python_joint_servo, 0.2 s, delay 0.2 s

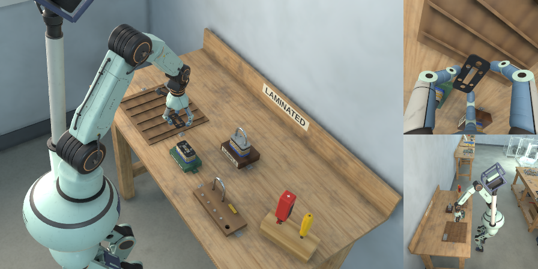R joints -33 24 110 -7 38 24, 373 250 68, 0 1 -100, 97 24 1, 67, tips 0 -29 147, 41 24 146, -41 24 147. Torso joints 268. Base. Camera -16 -995 1317, 26 65 -71, 94 -33 5
arm.servo_j([-0.570, 0.421, 1.928, -0.121, 0.666, 0.420])
arm.gripper.move(0.067)
arm.move_thumb(0.000, -0.029, 0.147)
arm.move_index(0.041, 0.024, 0.146)
arm.move_middle(-0.041, 0.024, 0.147)
torso.move(0.268)
base.move(0.000, 0.000, 0.000)

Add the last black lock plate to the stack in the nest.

arm.servo_j([-0.391, 0.284, 2.081, -0.092, 0.642, 0.222])
arm.gripper.move(0.053)
arm.move_thumb(0.000, -0.022, 0.145)
arm.move_index(0.036, 0.019, 0.146)
arm.move_middle(-0.037, 0.019, 0.146)
